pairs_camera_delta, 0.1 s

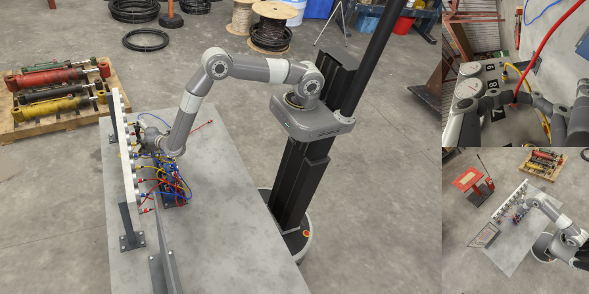R -406 -69 1457, -75 -25 61, 4 91 42, 2, tips 0 -14 157, 30 121 161, 0 11 159, -30 121 160. Base. Camera 1989, 8 -72 -69

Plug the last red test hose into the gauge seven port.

position x=-2 y=+1 z=-1 rotation rx=+0.1 ry=+0.0 rz=+0.3 grip=-2 thumb thumb_x=+0 thumb_y=+17 thumb_z=-11 index index_x=+0 index_y=-8 index_z=+6 middle middle_x=+0 middle_y=-26 middle_z=-19 ring ring_x=+0 ring_y=-8 ring_z=+6 | base forward=+0 left=+0 turn_left=+0.0
